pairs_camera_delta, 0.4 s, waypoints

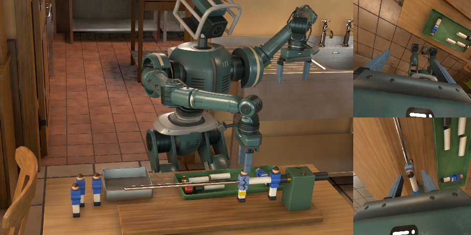R 224 155 1688, -4 92 40, -19 -39 90, 48. L 447 -151 1983, -5 92 39, -91 12 -39, 110. Base. Camera 984, 5 -92 -39

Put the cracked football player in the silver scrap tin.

R: position x=-1 y=+60 z=+18 rotation rx=-0.5 ry=-0.1 rz=+0.1 | L: position x=+0 y=+0 z=+0 | base forward=+0 left=+0 turn_left=+0.0
